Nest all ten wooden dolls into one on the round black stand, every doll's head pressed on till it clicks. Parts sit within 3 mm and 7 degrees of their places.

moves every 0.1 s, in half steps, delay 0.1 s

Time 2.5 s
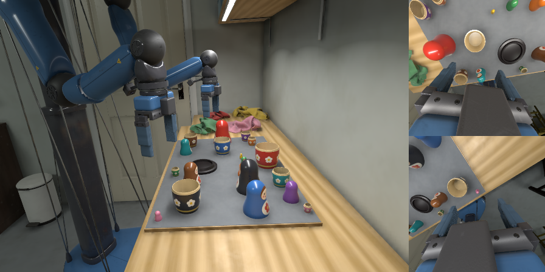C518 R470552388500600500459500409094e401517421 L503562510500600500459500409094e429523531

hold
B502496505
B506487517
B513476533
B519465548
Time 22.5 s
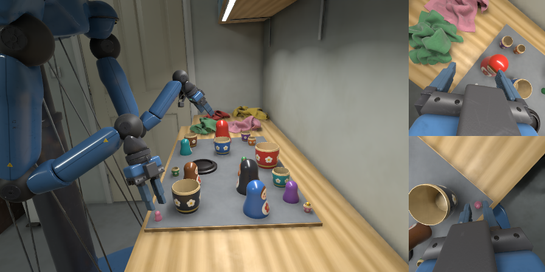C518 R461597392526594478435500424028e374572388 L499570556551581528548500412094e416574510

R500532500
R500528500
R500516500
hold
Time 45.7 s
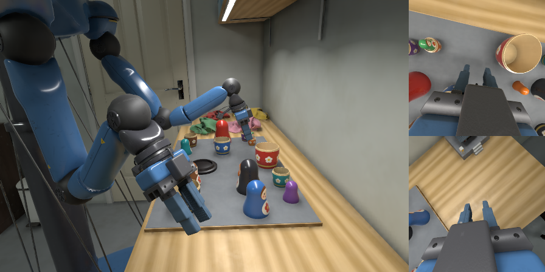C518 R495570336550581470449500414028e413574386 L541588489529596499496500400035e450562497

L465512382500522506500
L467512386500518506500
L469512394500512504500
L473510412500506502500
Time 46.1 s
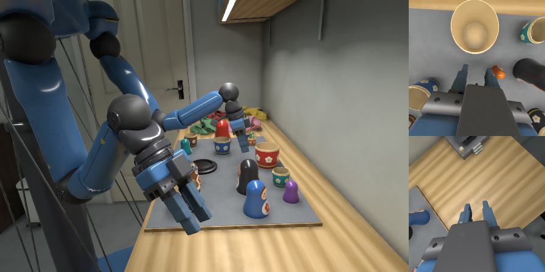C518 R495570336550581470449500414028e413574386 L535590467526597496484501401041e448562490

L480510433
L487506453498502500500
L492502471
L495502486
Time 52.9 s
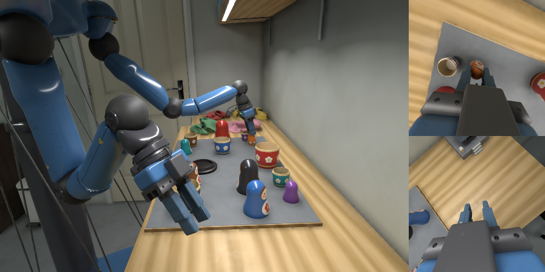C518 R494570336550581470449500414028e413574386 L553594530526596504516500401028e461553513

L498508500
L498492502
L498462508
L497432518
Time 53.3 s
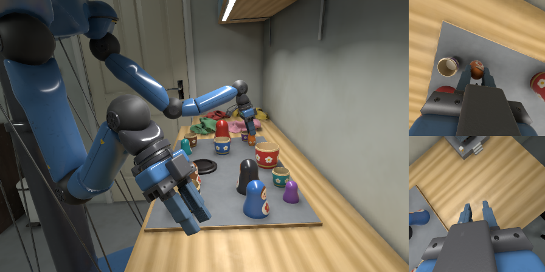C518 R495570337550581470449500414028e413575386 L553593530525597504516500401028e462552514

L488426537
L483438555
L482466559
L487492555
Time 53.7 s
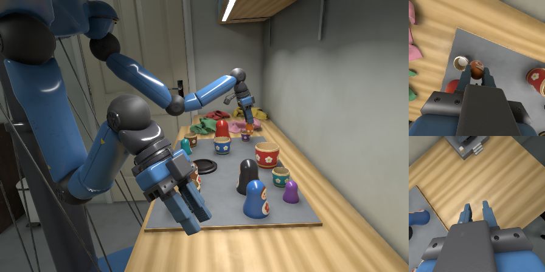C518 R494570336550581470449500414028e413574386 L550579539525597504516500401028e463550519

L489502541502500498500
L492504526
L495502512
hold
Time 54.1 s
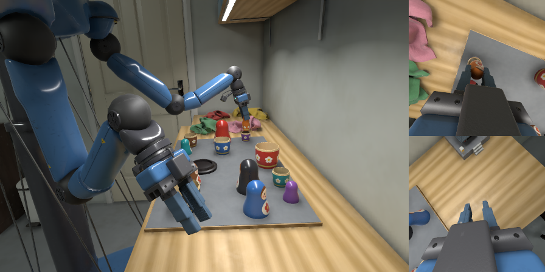C518 R495570337550581470449500414028e413574386 L548579547526597505516500401028e462550522

hold
hold
hold
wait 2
L500510500
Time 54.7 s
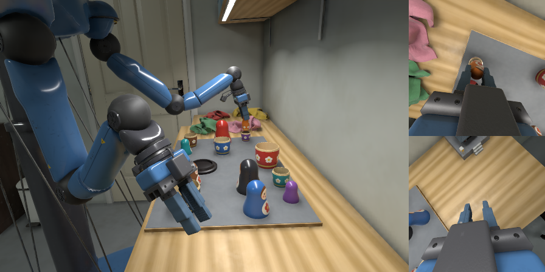C518 R495570337550581470449500414028e413574386 L548579548526597505516500401028e462550522

L500522500
L498536500
L498544500
L500542500
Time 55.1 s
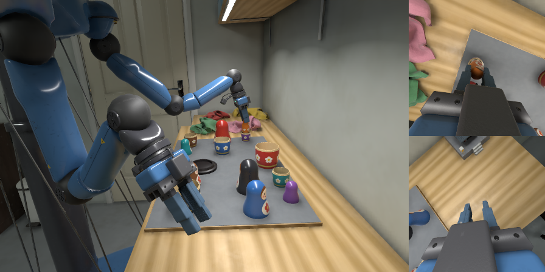C518 R495570336550581470449500414028e413574386 L548585547525597505516500401028e460552521

L500534500
L500524500
L498518500
hold
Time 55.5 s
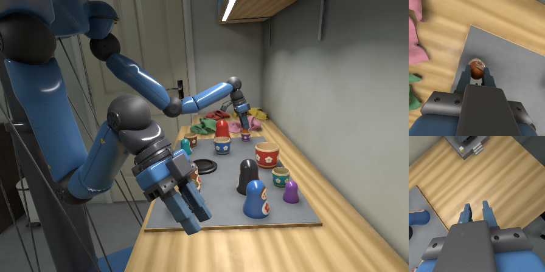C518 R495570336550581470449500414028e413574386 L548592548526597505516500401028e459553521

L500502500500500500513
hold
hold
hold
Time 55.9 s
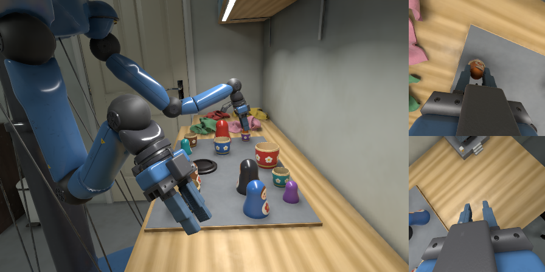C518 R495570336550581470449500414028e413574386 L548593548526597505516500401041e459553521

hold
hold
L498484500
L500466496
L501450480
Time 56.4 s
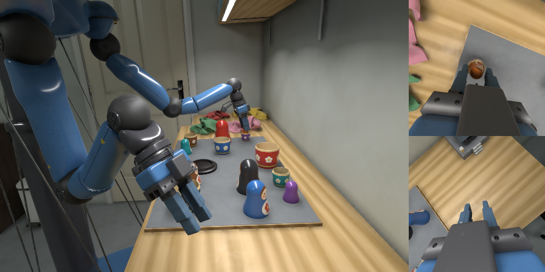C518 R495570337550581470449500414028e413574386 L548591547526597505516500401041e459553521

L503446460
L507460428500502498500
L510478400500504496500
L511494382500506494500
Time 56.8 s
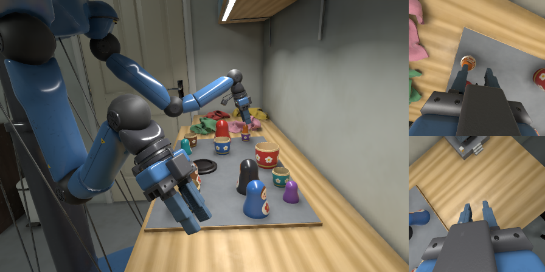C518 R495570337550581470449500414028e413574386 L549581536527596504515500401041e460553514

L512500376501508492500
L512502374501510490500
L512502374501512488500
L514500375499514488500
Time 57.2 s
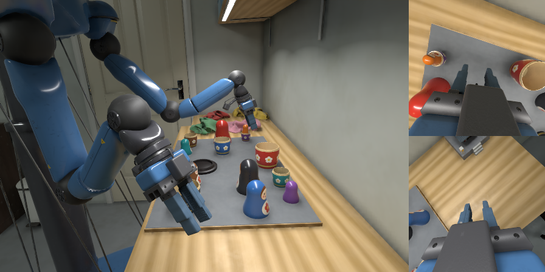C518 R495570336550581470449500414028e413574386 L552581509533594503509501400041e458556503

L514502373499514486506
L514502373499514486500
L514500373499516486500
L514498373499516484500
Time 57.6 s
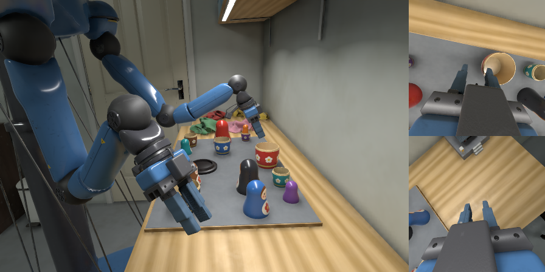C518 R495570336550581470449500414028e413574386 L555581481543590499498500400047e456557492

L512500374499514484500
L512502374499512486500
L512506374499512490500
L512512375497510490500
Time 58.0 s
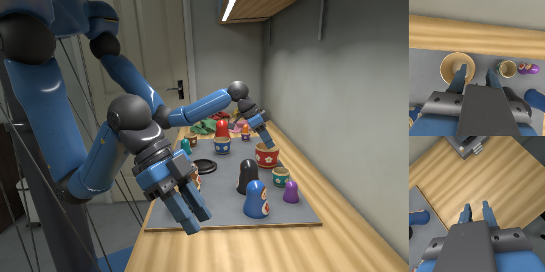C518 R495570337550581470449500414028e413574386 L558582453552585494488501401047e456555481

L512516374497508492500
L510518380498506494500
L509516388498504496500
L508514406
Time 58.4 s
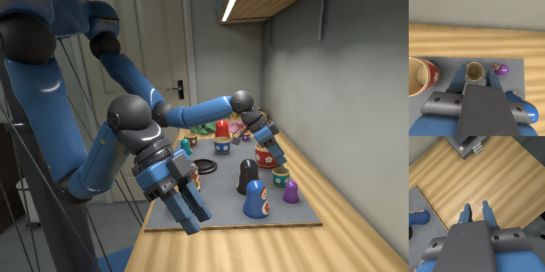C518 R495570336550581470449500414028e413574386 L560585429556583490483500402047e458550472

L507510428
L505506450
L504504470
L501502484
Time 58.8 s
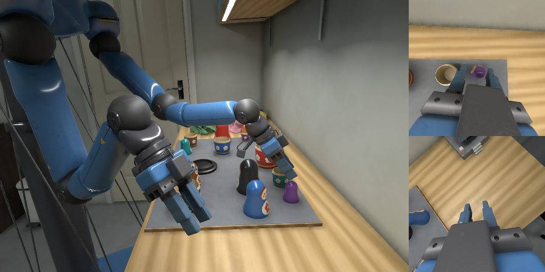C518 R495570336550581470449500414028e413574386 L561588412556582490482500402047e462540462

L500500494
hold
hold
hold
hold
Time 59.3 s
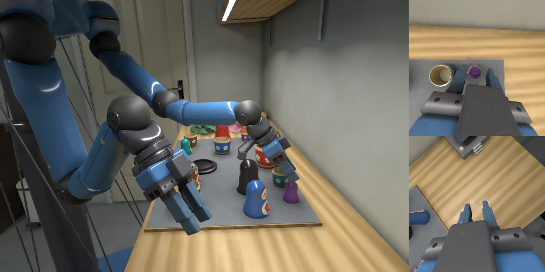C518 R495570336550581470449500414028e413574386 L562588409556582489482500402047e462538461

hold
L498512500
L498526500
L500540500
L500544500
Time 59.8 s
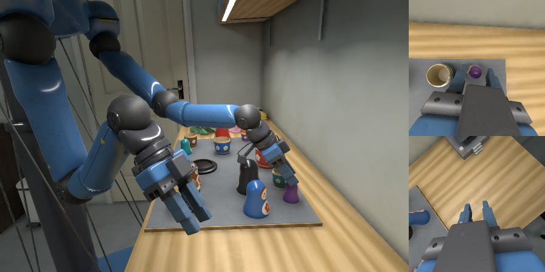C518 R495570336550581470449500414028e413574386 L562593409556582489482500402047e463538460

L500538500
L498526500
L498512500
hold
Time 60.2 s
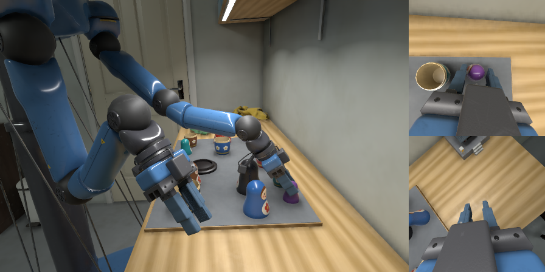C518 R495570336550581470449500414028e413574386 L561599409556582489482500402047e463537460

hold
L500498500500500500460
L500500500500500500460
L500500500500500500460
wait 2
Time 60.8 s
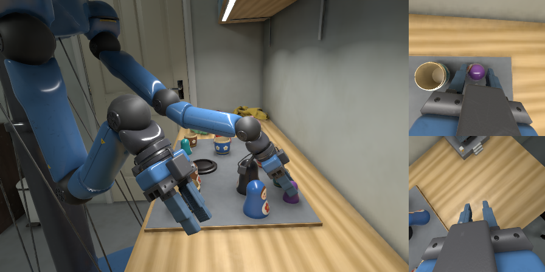C518 R495570336550581470449500414028e413574386 L561600409556582489482500402040e463537460

L500498502500500500465
hold
hold
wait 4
L500484504
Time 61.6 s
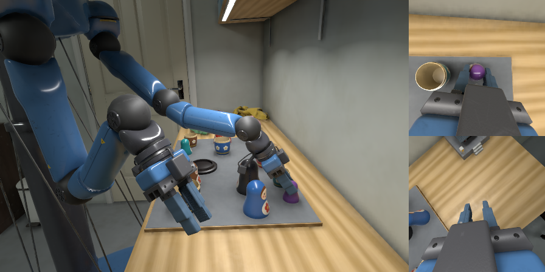C518 R495570336550581470449500414028e413574386 L561600410556582489482500402034e463537460

L499466510
L496446524
L495430542
L494428570500498500500
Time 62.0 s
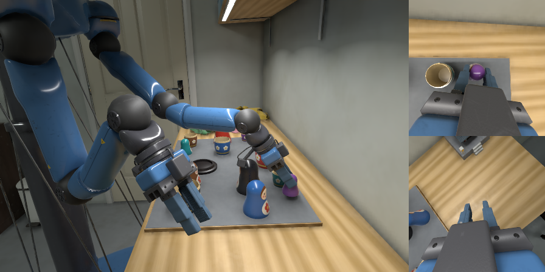C518 R495570336550581470449500414028e413574386 L561591413556582489482500402034e461543464

L492438594502494500500
L489456614502490500500
L488468624500486500500
L488474626500484500500
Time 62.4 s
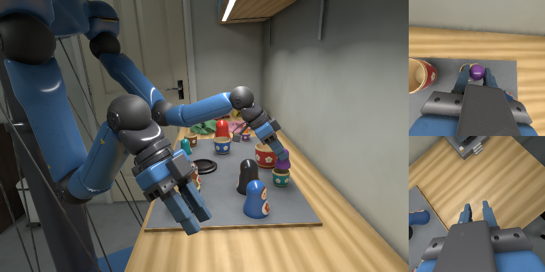C518 R495570336550581470449500414028e413574386 L559578434557582492487500401034e456553475

L490478626500482500500
L490486628502480500500
L488494629502478500500
L488498631500478500500
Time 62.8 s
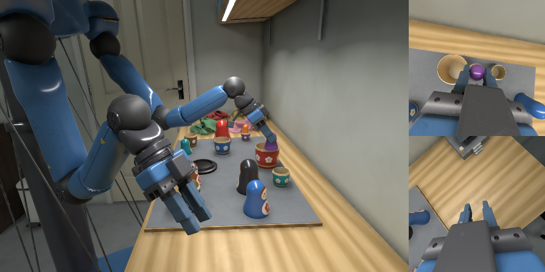C518 R495570336550581470449500414028e413574386 L557574458558582499498500400034e454557484

L488500631500478500500
L488500629502476500500
L488498627502478500500
L486498627500480502500
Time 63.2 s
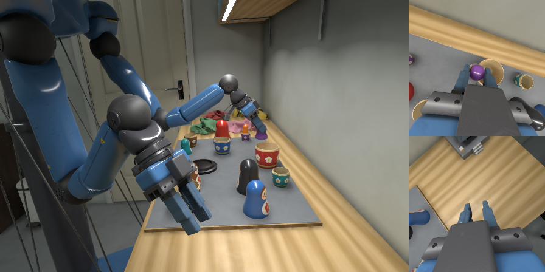C518 R495570337550581470449500414028e413574386 L554574491557582510517500402034e449562496

L486498627500482500500
L488498627500484500500
L488500626500486500500
L488498622502490500500
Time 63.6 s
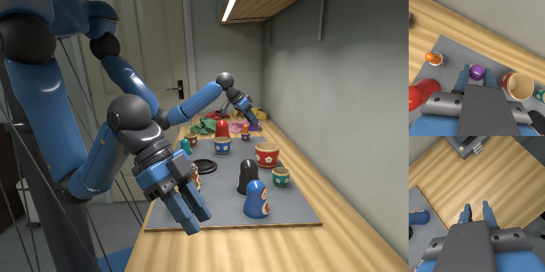C518 R495570336550581470449500414028e413574386 L551574518555582516530499404034e448563506

L487500611
L490500594500498500500
L493502574500498500500
L495502550
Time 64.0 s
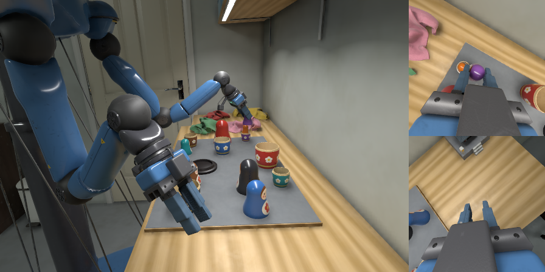C518 R495570337550581470449500414028e413574386 L549574541554582519533500406034e448562514

L496502532
L499500516
L499500508
hold
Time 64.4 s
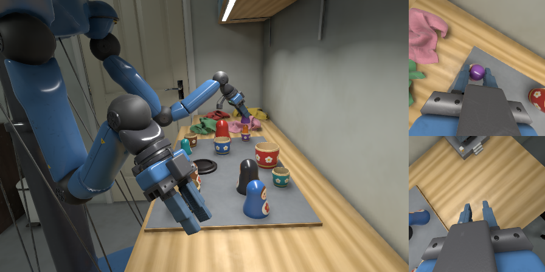C518 R495570336550581470449500414028e413574386 L548575548554582519533500406034e448562516

hold
hold
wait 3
L500512500
L500526500
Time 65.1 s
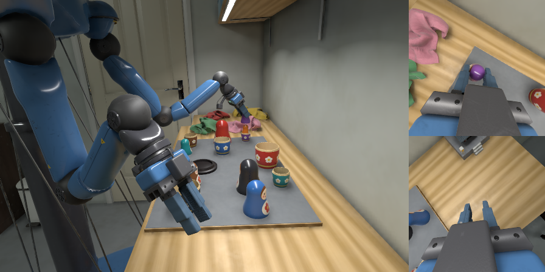C518 R495570336550581470449500414028e413574386 L548576548554582519533500406034e448562516

L500542500
L500550500
L498548500
L498536500
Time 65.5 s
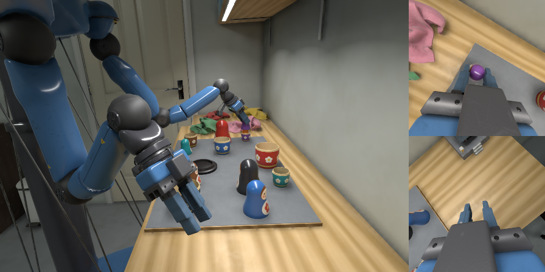C518 R495570337550581470449500414028e413574386 L548586548554582519533500406034e444564515

L498528500
L500522500
L500520500
L498524500
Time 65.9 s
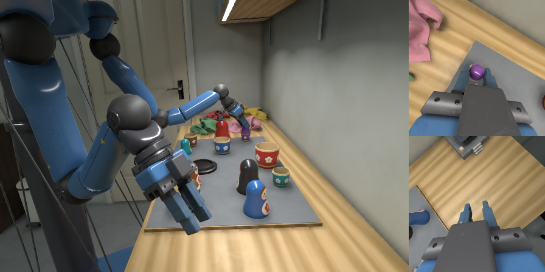C518 R494570336550581470449500414028e413574386 L548590548555581519533500406034e443565515

L498524500
L500524500
hold
hold
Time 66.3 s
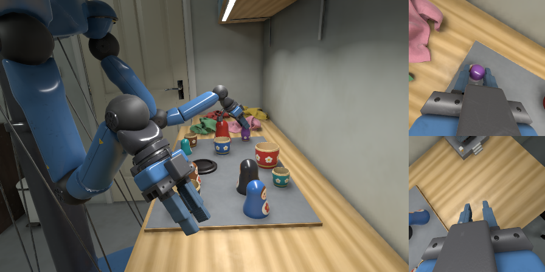C518 R494570336550581470449500414028e413574386 L548590548556581520533500406034e443565514

hold
L498506500
L500488496
L503458484
L504430464500502502500
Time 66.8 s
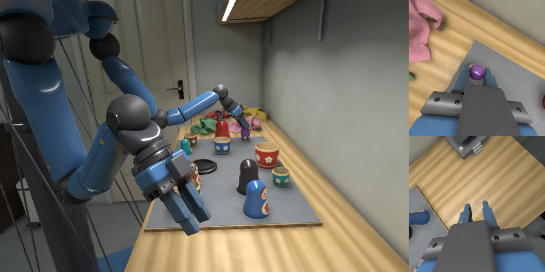C518 R495570337550581470449500414028e413575386 L548588547554582519533500406034e444565514

L505434428500506500500
L509448394500510500500
L514460377500518500500
L516464373500524500500
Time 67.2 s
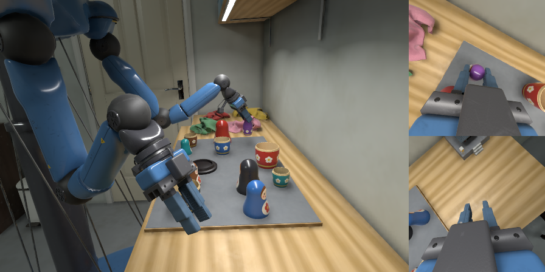C518 R494570336550581470448500414028e413574386 L550575529555582516528500404034e448563508

L516468371500530500500
L514466369498534498500
L512466367498534498500
L512470367500536500500
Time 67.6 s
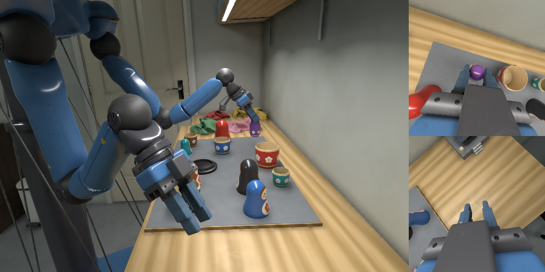C518 R495570337550581470449500414028e413574386 L553568501557582503505500400034e452561499

L512482367500536500500
L515490365498536498500
L515498365498532498500
L512504367500528500500
